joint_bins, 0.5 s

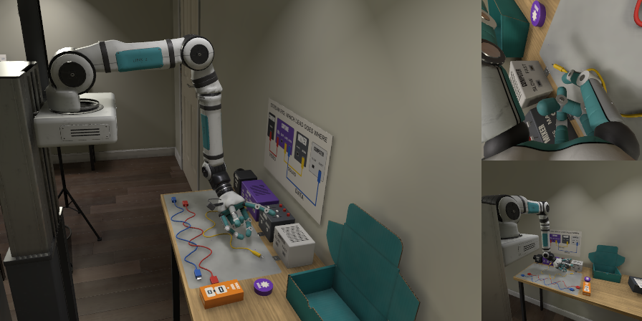R joints -4 75 100 79 -48 -150, 546 -146 51, 25 -71 -65, 38 69 -61, 90, tips 0 -124 124, 13 -4 147, -12 -17 93, -8 11 146, -112 -36 129. Torso joints 947. Base. Camera 178 -1149 745, 30 88 -37, 95 -30 5

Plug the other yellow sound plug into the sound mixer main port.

141 130 129 98 134 133 144 128 128 128 128 128 128 128 128 128 128 128 128 128 128 128 128 128 128 128
